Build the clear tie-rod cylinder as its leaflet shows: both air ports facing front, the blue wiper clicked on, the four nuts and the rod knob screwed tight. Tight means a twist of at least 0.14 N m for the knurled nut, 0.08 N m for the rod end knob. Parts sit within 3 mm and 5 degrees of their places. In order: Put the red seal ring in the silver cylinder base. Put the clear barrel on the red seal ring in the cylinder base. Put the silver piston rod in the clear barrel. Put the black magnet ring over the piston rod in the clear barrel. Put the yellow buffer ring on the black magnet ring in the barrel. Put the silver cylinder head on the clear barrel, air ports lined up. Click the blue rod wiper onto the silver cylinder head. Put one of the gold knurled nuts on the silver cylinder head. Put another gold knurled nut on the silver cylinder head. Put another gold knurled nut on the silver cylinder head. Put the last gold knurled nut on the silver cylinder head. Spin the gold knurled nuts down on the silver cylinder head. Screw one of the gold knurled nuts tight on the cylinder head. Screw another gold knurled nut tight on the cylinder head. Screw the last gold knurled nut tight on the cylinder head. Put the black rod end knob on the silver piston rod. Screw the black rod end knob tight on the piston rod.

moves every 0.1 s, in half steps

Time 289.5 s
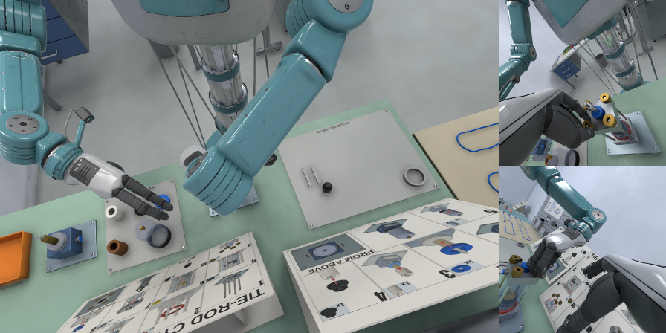C563 R440616295546588489571456445096t515488623i521606624m504606625e373580377 L465626307499600500568501427004t517464623i523439626m504451624e519563342

L498500501500500500500
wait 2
L498500501
Lt500482493i497516494m501502499
Lt500495499i499505499m500501500
Lt500501500i500499500m500499500
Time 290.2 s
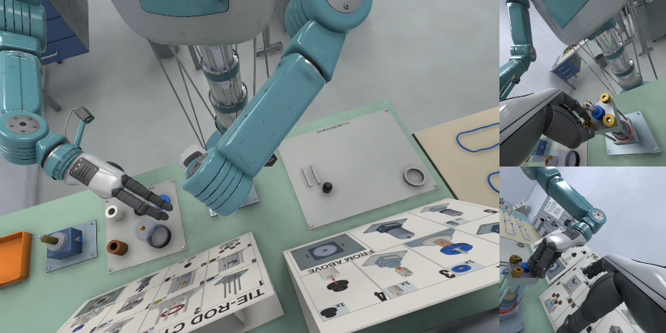C563 R440616295546588489571456445096t515488623i521606624m504606625e373580377 L465626307498600500567501426006t517465624i523437626m503451624e518563342

Lt500501500i500499500m500498500
Lt499501500i500499500m500497500
Lt499501499i500498499m500496500
Lt499505500i499495499m500489501
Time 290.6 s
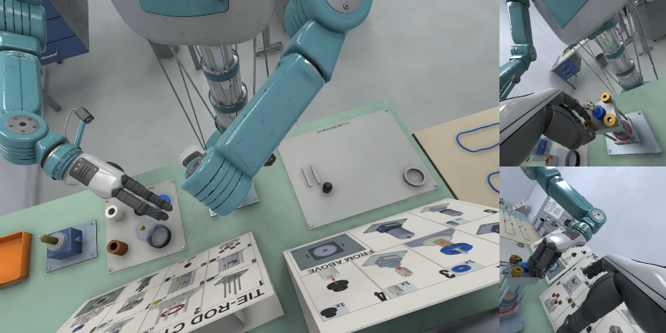C563 R440616295546588489571456445096t515488623i521606624m504606625e373580377 L464626307498600500568501426011t517468624i523435626m504448623e518563342

Lt498510500i499492499m500485501
Lt499508501i498496500m500483501
Lt499503501i499500500m501488501
L502500499500496500500i499503500m501496501
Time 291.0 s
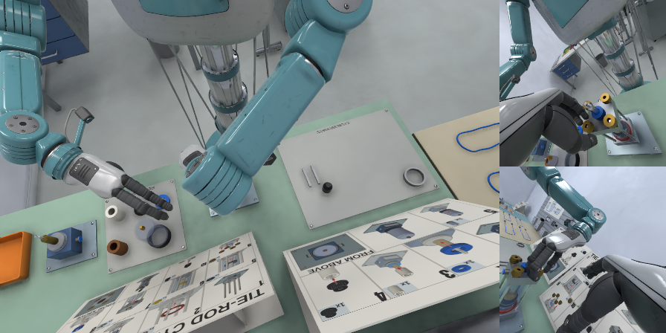C563 R440616295546588489571456445096t515488623i521606624m504606625e373580377 L464626307499600500568501427030t515475625i521430626m504430625e519563342

L500500500501486497500
L499500503501472497500
L499500503499454498500m500501500
L503500501500440500500
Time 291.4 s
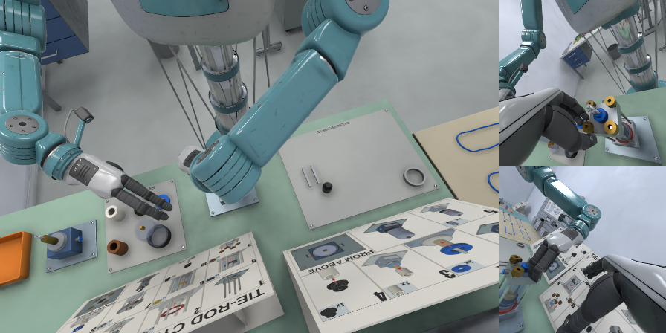C563 R440616295546588489571456445096t515488623i521606624m504606625e373580377 L464626307500600500584499446027t515474625i521432626m504432625e525565344

L502500499500432500500
L502500499500428500500
L500500500501426502500
L501500502499428503500e559510529
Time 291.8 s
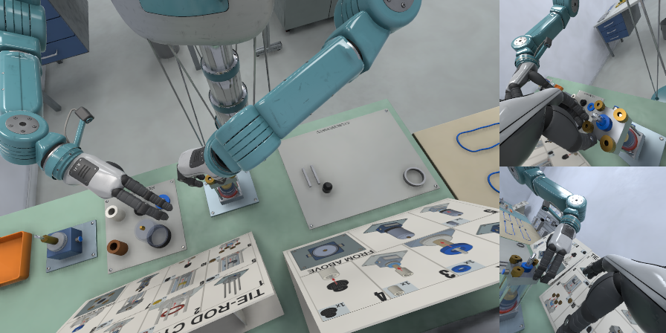C563 R440616295546588489571456445096t515488623i521606624m504606625e373580377 L465626307500600500600500494027t515474625i521432626m504432625e539570350

L503500501499432503500
L503500501501440502500
L500500500500456500500
L499500498500474500500
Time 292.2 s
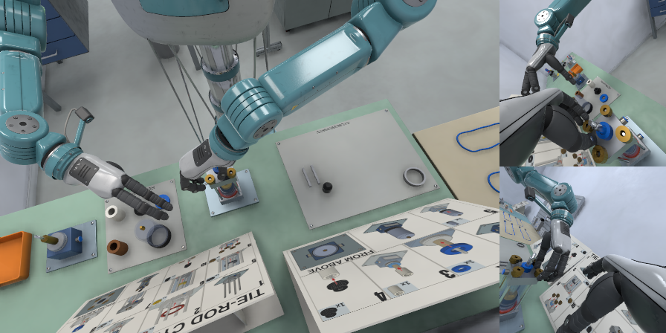C563 R440616295546588489571456445096t515488623i521606624m504606625e373580377 L465626307500600499595500531027t515474625i521432626m504432625e546571354

L500500500500488500500
hold
L500500500
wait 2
Lt500495500i500504500m500503500
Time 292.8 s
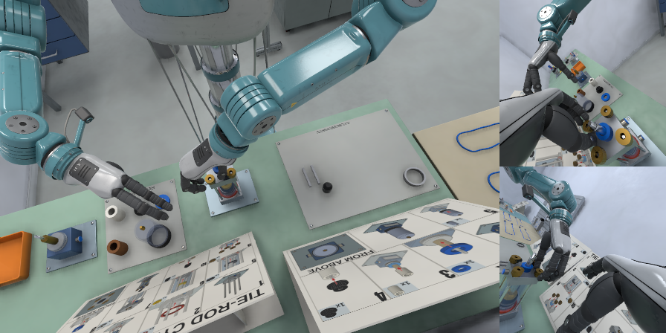C563 R440616295546588489571456445096t515488623i521606624m504606625e373580377 L465626307500600500594500534027t515474625i521432626m504432625e547572355

Lt500493500i500506500m500505500
Li500506500m500505500
Lt500494500i500506500m500505500
Lt500494500i500501500m500505500
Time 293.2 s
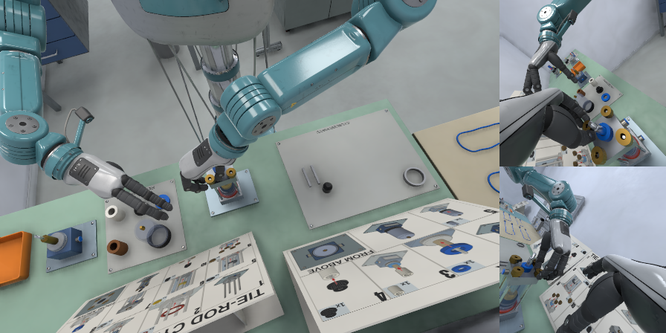C563 R440616295546588489571456445096t515488623i521606624m504606625e373580377 L465626307500600500594500534016t515468625i521437626m504437625e547572355

Lt500499499m500505500
Li500500499m500505500
Lm500505500
Lm500505500
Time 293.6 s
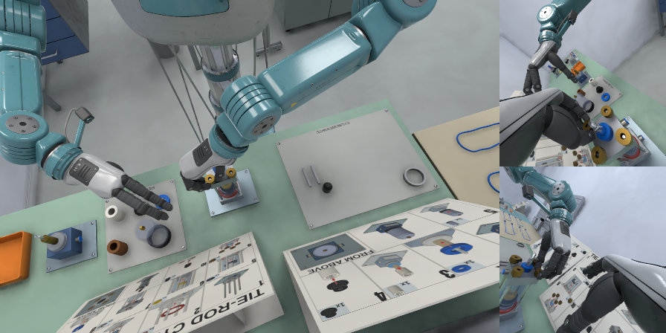C563 R440616295546588489571456445096t515488623i521606624m504606625e373580377 L465626307500600500594500534014t515468625i521436626m504443626e547572355

Lm500506500
Lt500498500i500501500m500501500
Lt501487496i499509497m500504497
Lt502476491i499516494m500507495
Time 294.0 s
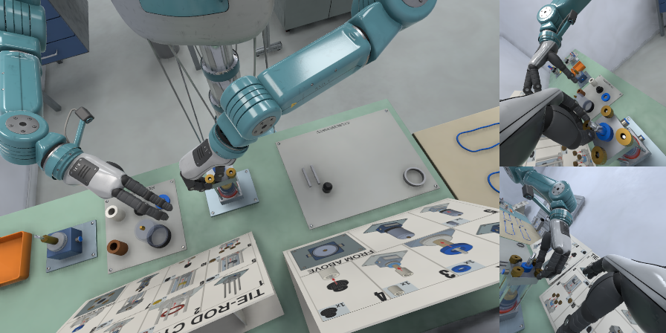C563 R440616295546588489571456445096t515488623i521606624m504606625e373580377 L465626307500600500594500534010t515467624i521438625m504446625e547572355

Lt503471487i499519492m500510494
Lt503480492i499514495m500506497
Lt504482493m501504498
L498498501500510500500m501503499
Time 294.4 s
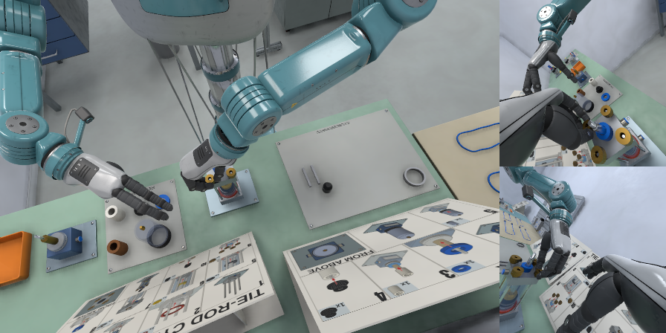C563 R440616295546588489571456445096t515488623i521606624m504606625e373580377 L465626307500600500594500534007t514465623i521438625m504448624e547572355

L498498501500526500500
L498498501500536500500
L498498501500540500500
L499498503502540499500t502479492i499517494
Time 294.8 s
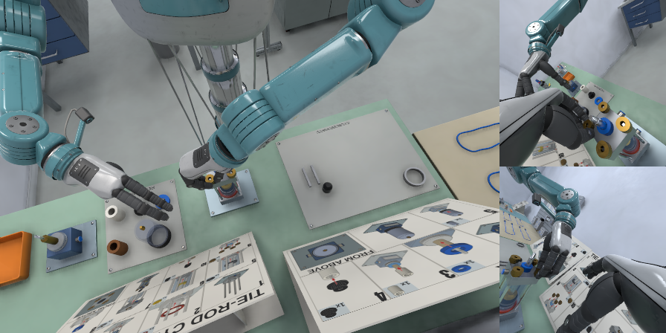C563 R440616295546588489571456445096t515488623i521606624m504606625e373580377 L465626307500600499600500509007t517465623i521438625m504449624e544570352

L497498504502540499500t500481493i500515495m500501499
L497498504500542500500t500479492i500517494m500502499
L496498504500542500500t499476491i500520493
L497498504500542500500t499474489i499521492m500503499
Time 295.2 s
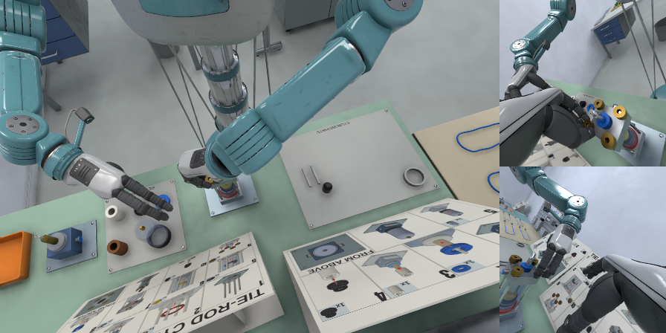C563 R440616295546588489571456445096t515488623i521606624m504606625e373580377 L465626307500600500598500480006t518465624i521437626m504450623e538569349

L497498504502542499500i499521491
L498498505502534499500t499474488m500502499
L498498505500524500500i499522491m501501499
L498498505500518500500
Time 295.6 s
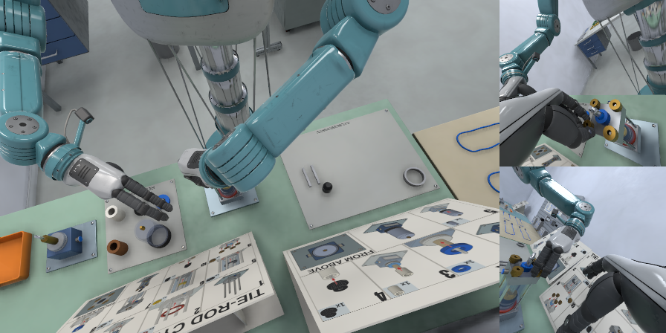C563 R440616295546588489571456445096t515488623i521606624m504606625e373580377 L465626307499600500592501460005t518464624i523437625m504451623e532567346

L498498505499516498500
L496498504499514498500
L496498506502514499500t497475489
L496498506502514499500
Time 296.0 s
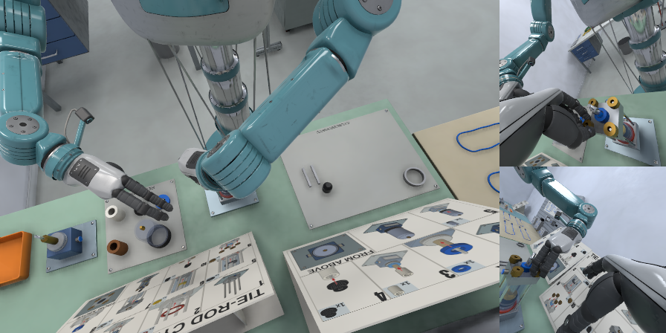C563 R440616295546588489571456445096t515488623i521606624m504606625e373580377 L465626307499600500587501451004t519464623i524438625m504451623e529566345

L496498506500514500500
L498498505500516500500t495475488m500499500
L498498505500516500500
L496498506499514498500
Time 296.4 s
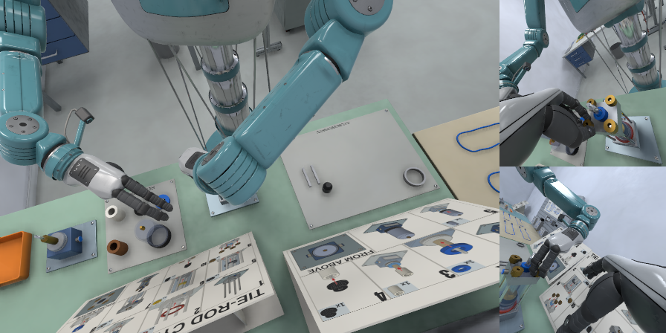C563 R440616295546588489571456445096t515488623i521606624m504606625e373580377 L465626307499600500582501443004t520463623i524438625m504451623e526566344

L496498506499514498500
L501500502500498500500
Lt493475489m500499501
hold
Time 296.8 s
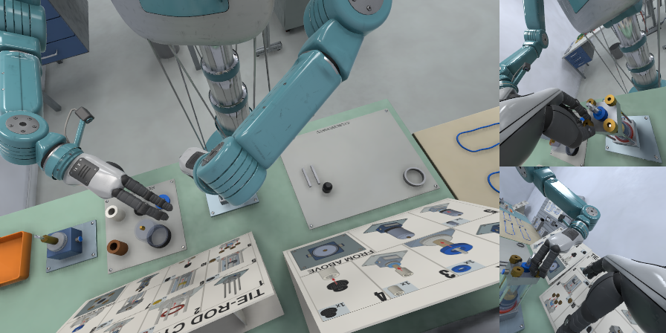C563 R440616295546588489571456445096t515488623i521606624m504606625e373580377 L465626307499600500582501443004t519463623i524437626m504451623e526566344

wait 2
Lt496484494i497515495
Lt499496499i499504499
Lt500501500i500499500
L499500503t499501500i500499500m500498500
Lt499501499i500498499m500497500
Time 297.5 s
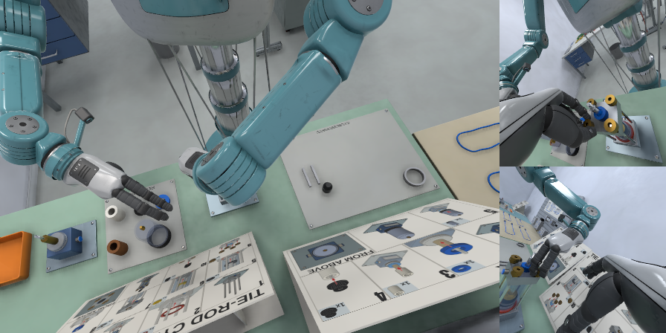C563 R440616295546588489571456445096t515488623i521606624m504606625e373580377 L465626306499600500582501443007t521465624i524435626m504451623e526566344

Lt499502499m500496500
Lt497506500i500494500m500489501
Lt496510501i499493500m500480502
Lt496508501i498495500m500479502
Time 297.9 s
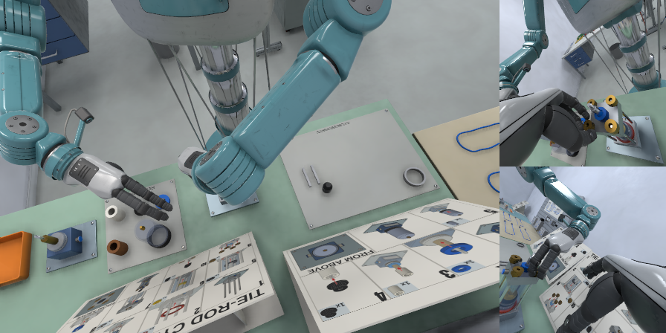C563 R440616295546588489571456445096t515488623i521606624m504606625e373580377 L464626307499600500582501442020t518471624i524430625m504441624e526566344

Lt497503500i498500500m500488501
Lt498500500i498503500m500498501
Li499504500m500503500
Lm500503500
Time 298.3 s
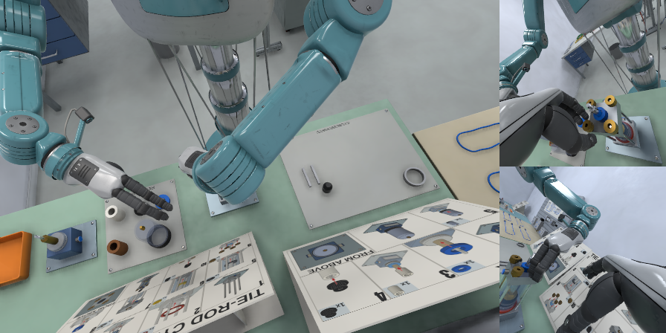C563 R440616295546588489571456445096t515488623i521606624m504606625e373580377 L465626307499600500582501442029t515474624i521431625m504431625e526566344

hold
hold
hold
L500482500500498500500
L503466505500494500500
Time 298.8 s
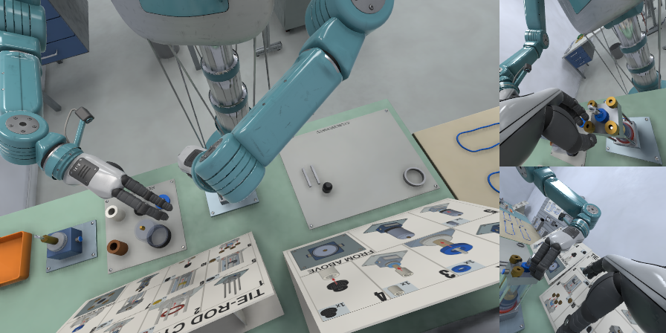C563 R440616295546588489571456445096t515488623i521606624m504606625e373580377 L465624307499600500582500443027t515474624i521432625m504432625e526565344

L514468524500478500500
L526484547500460500500
L532498560500450500500
L530504556502452499500
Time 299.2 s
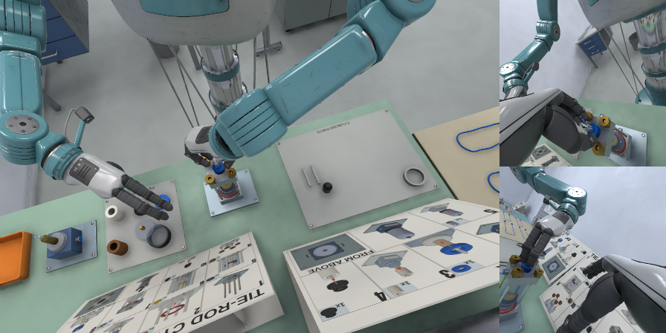C563 R440616295546588489571456445096t515488623i521606624m504606625e373580377 L470621316500600499595499469027t515474624i521432625m504432625e543568350

L521504543502464499500
L511502526501476502500
L504500513
hold
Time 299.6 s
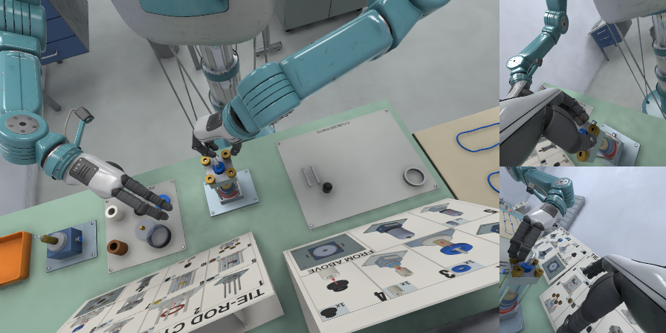C563 R440616295546588489571456445096t515488623i521606624m504606625e373580377 L472621321500600499599500483027t515474624i521432625m504432625e553569356

L502500499502500499500
hold
hold
hold
L500512500
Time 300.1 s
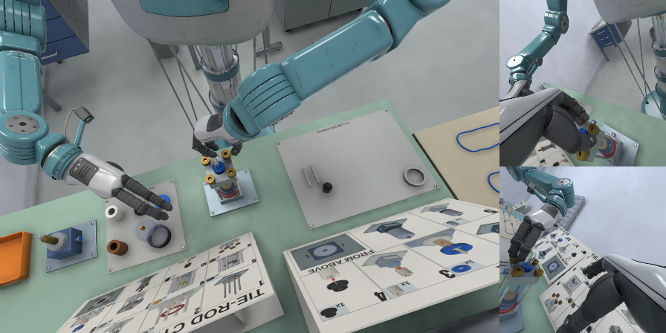C563 R440616295546588489571456445096t515488623i521606624m504606625e373580377 L473621321500600500599500483027t515474624i521432625m504432625e552569356

L501524502
L501528502
L499522498
L497512499
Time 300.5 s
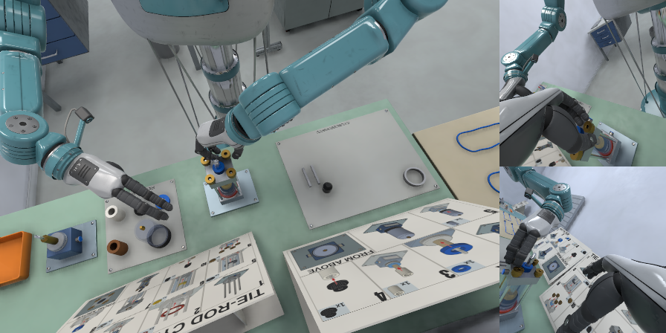C563 R440616295546588489571456445096t515488623i521606624m504606625e373580377 L472625321500600500599500483026t515474624i521432625m504434624e552571357

hold
L500508500499500498500m500498502
L502508499m500497502
Lm500496502
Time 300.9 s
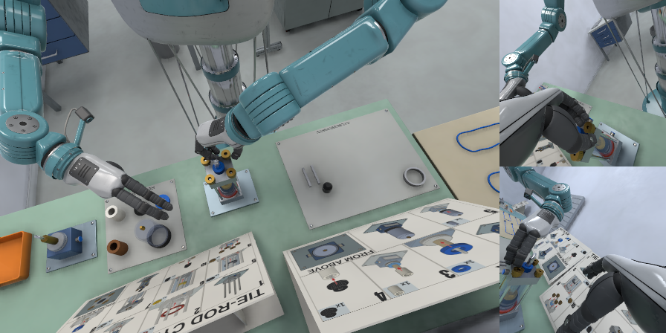C563 R440616295546588489571456445096t515488623i521606624m504606625e373580377 L472625321499600499599501483026t515474624i521432625m505434625e552571357

Lt500496500i500504500m500503501
hold
Lt500496500i500505500m499504500
Lt500496500i500505500m499505500
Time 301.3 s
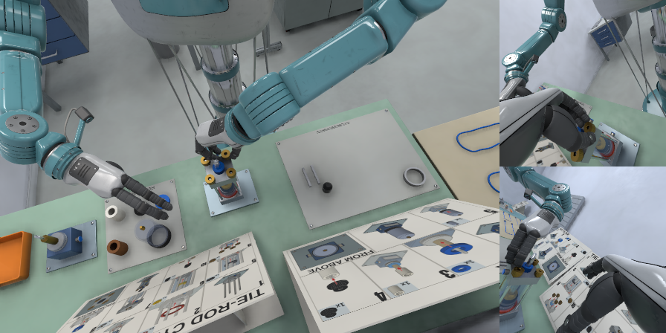C563 R439616295546588489571456445096t515488623i521606624m504606625e373580377 L472625321499600499599501483020t515471624i521437625m504436625e552571357

Lt500501500i500505500
Li500505500m500505500
Lm500506499
Li500499500m500507499
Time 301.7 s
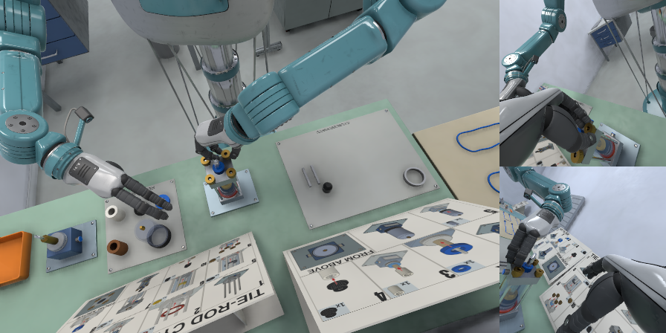C563 R439616295546588489571456445096t515488623i521606624m504606625e373580377 L472625322499600499598501483018t515473624i521441626m504438626e552571357

Li500499500
Lm500506500
Lm500505500
Lm500506500
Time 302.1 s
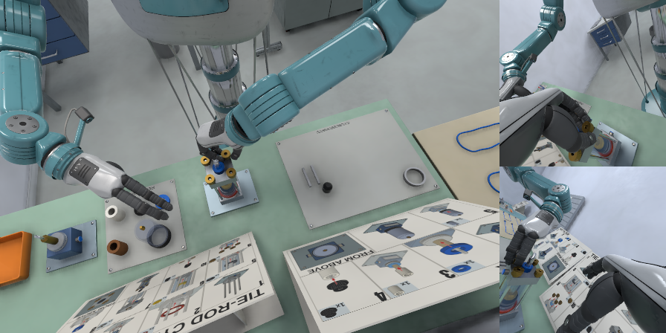C563 R440616295546588489571456445096t515488623i521606624m504606625e373580377 L472626322500600500599500483016t515472624i522439626m504445626e551571357

Lt501493499i499506498m500502498
Lt502482495i499513495m500505496
Lt503473490i499519492m501508494
Lt503473489i499520492m501510495
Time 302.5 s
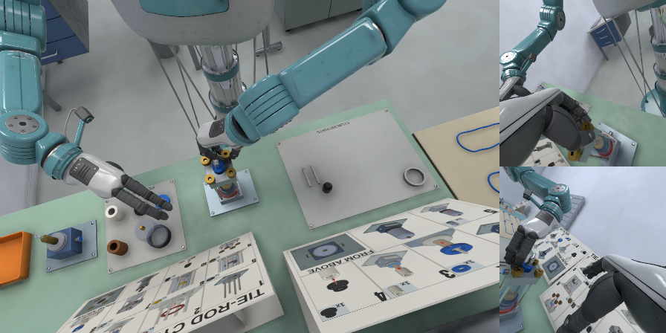C563 R440616295546588489571456445096t515488623i521606624m504606625e373580377 L472627322500600500599500483009t516468623i522441625m504446625e551571357

Li498520492
L501500497500502500500t501478492i497517493m500508496
L499498498500516500500t501480493i497516494
L499498498500532500500t501477491i498518492e481490480
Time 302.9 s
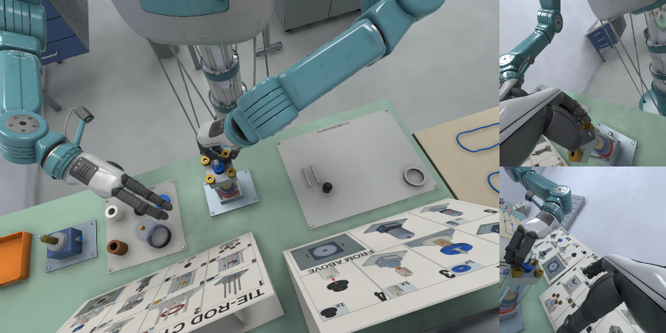C563 R440616295546588489571456445096t515488623i521606624m504606625e373580377 L472627322500600500597500476009t516468624i522441625m504446624e551571357

L499498498500540500500t502474490i498520492m501509496
L499498498500540500500t501477491i497518492m501507497
L500498500500540500500t500476491i497519492
L500500500500542500500t499475490i497521491
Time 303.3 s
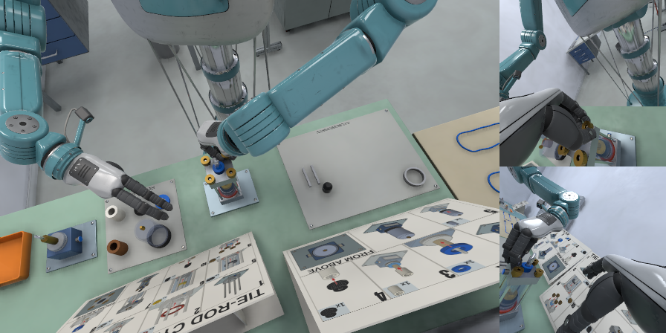C563 R440616295546588489571456445096t515488623i521606624m504606625e373580377 L472627321500600500586500449008t519467624i521440626m504448624e545569352

L500500500500542500500t498475489m500507496
L500498500499542498500t497475489
L497498499499540498500i504523490m501505497
L497500499500540500500
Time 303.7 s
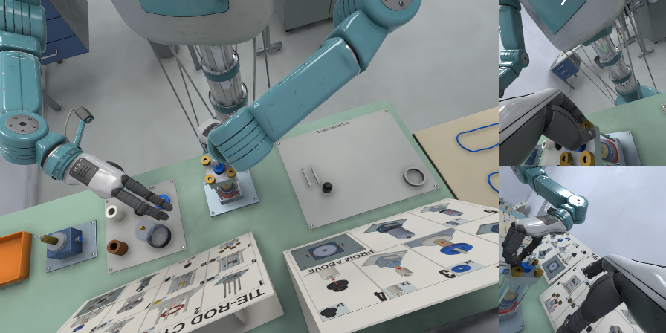C563 R440616295546588489571456445096t515488623i521606624m504606625e373580377 L472627321500600500567500426007t518467623i515440626m504450623e538568348

L498500501500540500500t496475490i504524490m501503499
L499500503500540500500t495478492i504522491m500501500
L501500502499542498500t494483494i502520492m500498501
L503500501499540498500t497479492m500500499
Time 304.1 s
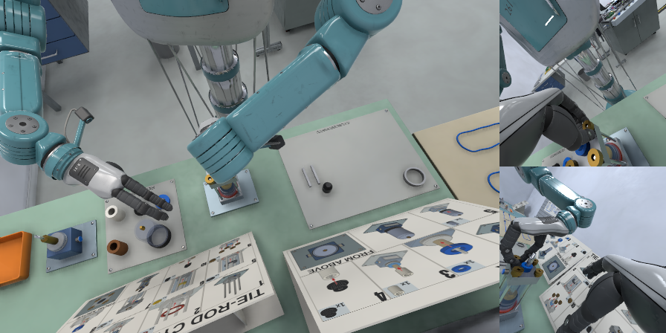C563 R440616295546588489571456445096t515488623i521606624m504606625e373580377 L472627322500600500543500410007t516467624i518439626m504451623e530566345

L501500502500530500500t498476490i502523490m500501499
L503500501500520500500t498475489i501524489
L503500501500516500500t497475490
L503500501499514498500
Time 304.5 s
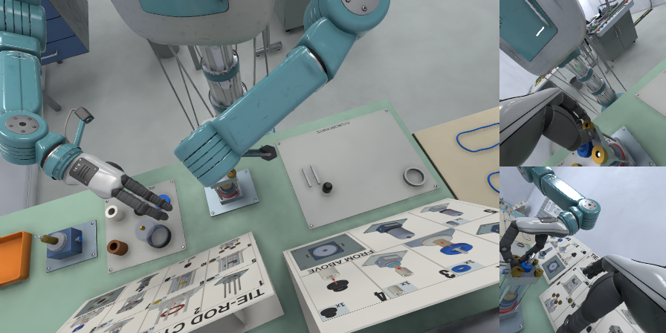C563 R439616295546588489571456445096t515488623i521606624m504606625e373580377 L471627322500600500529500404006t515467623i522440626m504451623e525565344

L500500500500496500500i498523490
hold
Lm500500501
hold
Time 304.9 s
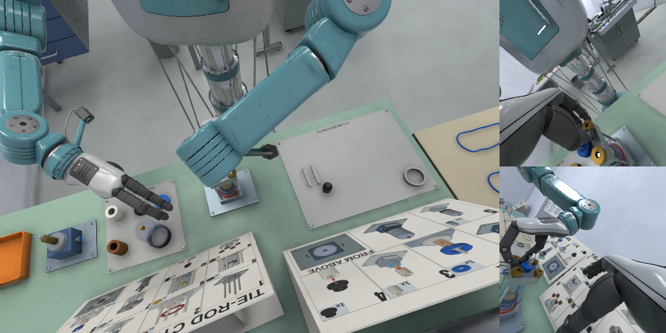C563 R440616295546588489571456445096t515488623i521606624m504606625e373580377 L471627322499600500533501405006t514466623i523440626m504450624e526566344

hold
Lt500485495i497514495
Lt500497499i499502499
Lt500501500i500499500m500499500
Lt500501500i501499500m500498500
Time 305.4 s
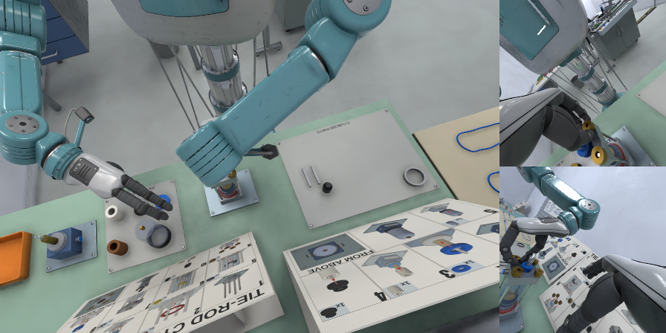C563 R440616295546588489571456445096t515488623i521606624m504606625e373580377 L471627322499600500533501405009t515468624i522438626m504450624e526566344

Lt499502500i501499500m500497500
Lt499502500i501498500m500496500
Lt500508500i500494499m500486501
Lt500510500i499493499m500485500
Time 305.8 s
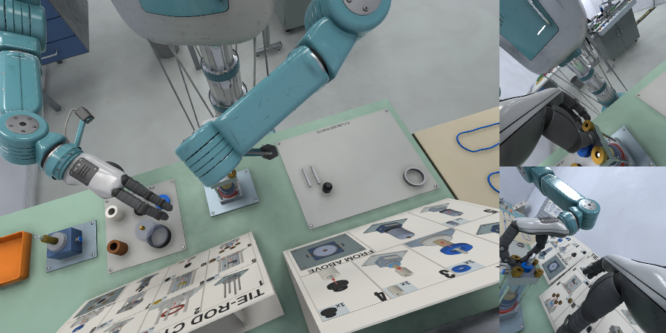C563 R440616295546588489571456445096t515488623i521606624m504606625e373580377 L472627322500600500532500405019t515472624i523434626m504441624e526566344

Lt500510500i498496499m500483500
Lt500504501i498499500m500492501
Lt500499500i499501500m500498501
Lt500498501
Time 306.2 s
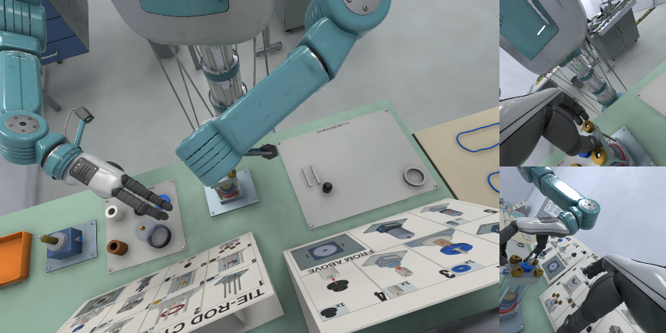C563 R440616295546588489571456445096t515488623i521606624m504606625e373580377 L471627322500600500532500405031t515477624i521432625m504431625e526566344

hold
Lt500497500
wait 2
L501484502
L501466502
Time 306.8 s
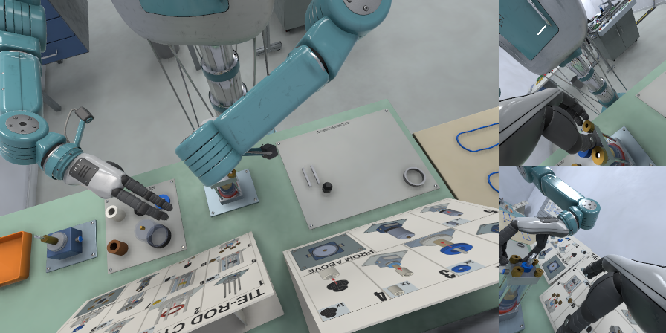C563 R440616295546588489571456445096t515488623i521606624m504606625e373580377 L472626322500600500532500405028t515475624i521432625m504432625e526565344

L500450500
L498442501
L498452501
L500468500
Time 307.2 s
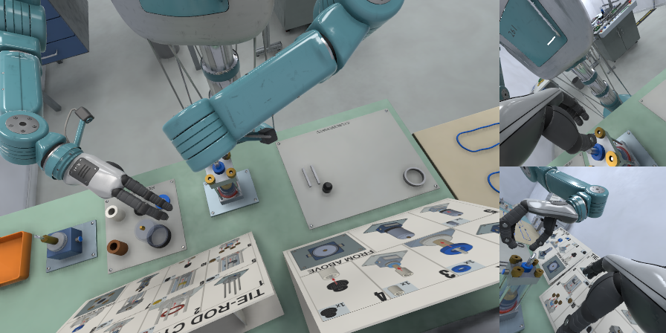C563 R440616295546588489571456445096t515488623i521606624m504606625e373580377 L471615322499600500532500405027t515474624i521432625m504432625e529562343

hold
L500496500
hold
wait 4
L499502498
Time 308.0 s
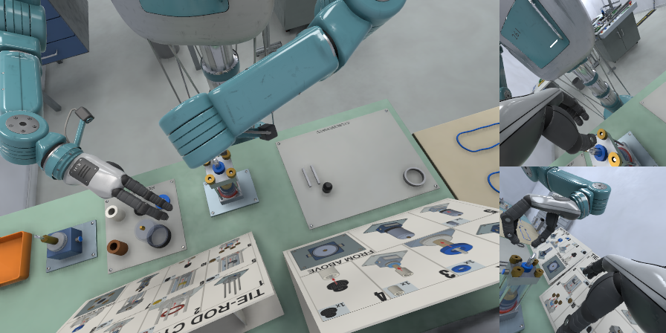C563 R440616295546588489571456445096t515488623i521606624m504606625e373580377 L471613322500600500532500405027t515474624i521432625m504432625e529561342

hold
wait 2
Lt500501501i500498501
Lt500509502i500489503m500494502
Lt500522502i501478502m501481503
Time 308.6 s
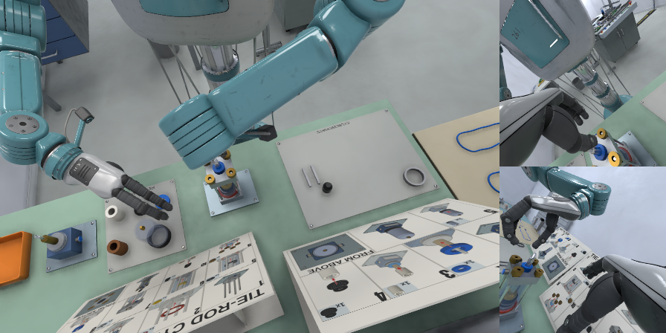C563 R440616295546588489571456445096t515488623i521606624m504606625e373580377 L471613322499600500532500405037t515479626i522425628m504429626e529562342

Lt500531499i502469498m502471501
Lt500529497i502476497m502471499
Li501485497m502479498
Li501493498
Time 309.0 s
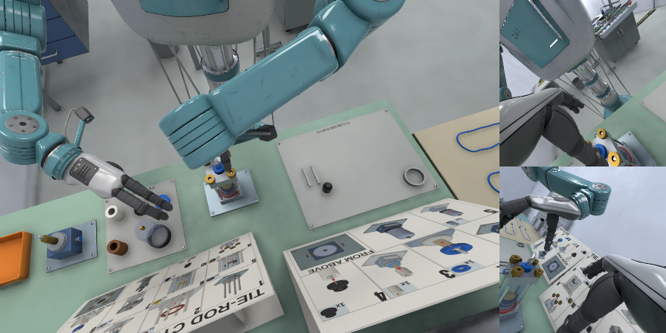C563 R440616295546588489571456445096t515488623i521606624m504606625e373580377 L471613322500600500532500405096t515511624i523397625m506396626e529562342

hold
hold
hold
L508502498500490500500t500495501i500510501m500505499
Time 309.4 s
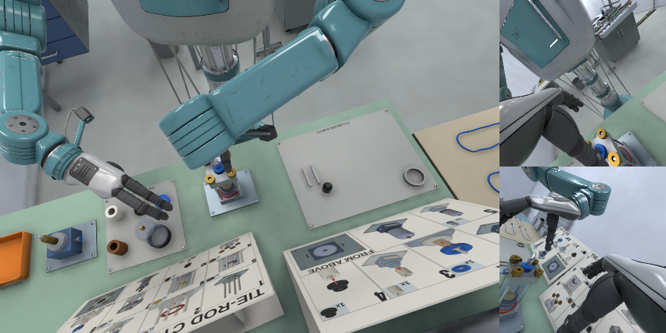C563 R440616295546588489571456445096t515488623i521606624m504606625e373580377 L471613322500600500533500406096t515512623i524394624m507394626e529562342

L519504497500478500500t500490501i500516501m500511499
L530508498500462500500t500486501i500515501m500511500
L538510496500450500500t500487500i500513500m500513500
L545514496500442500500t500488500i500513500m500513500e579508532
